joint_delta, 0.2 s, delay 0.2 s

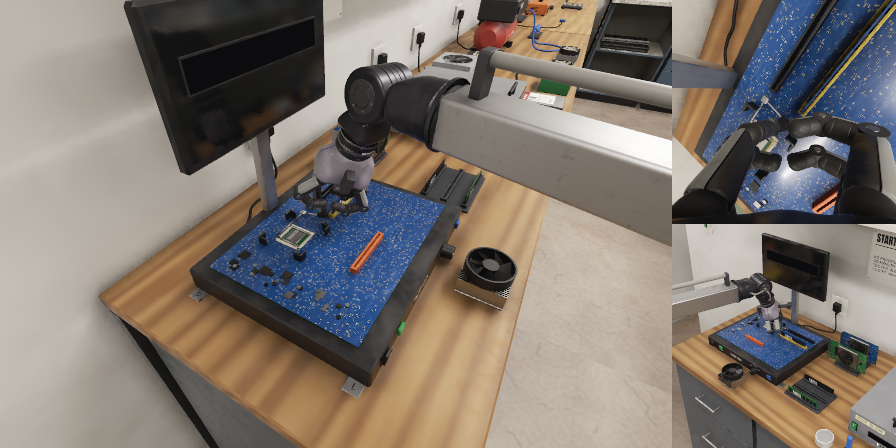R joints 15 205 229 6 -68 128, 1030 -233 84, 39 0 -92, -75 -58 -32, 0, tips 0 0 147, 18 12 109, -18 11 109, -18 -11 108. Torso joints 830. Camera 745 184 476, 40 -65 -65, -85 -52 -1

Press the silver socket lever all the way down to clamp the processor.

R500500500500500500500t500499500i500500500m500500500r500500500 T542
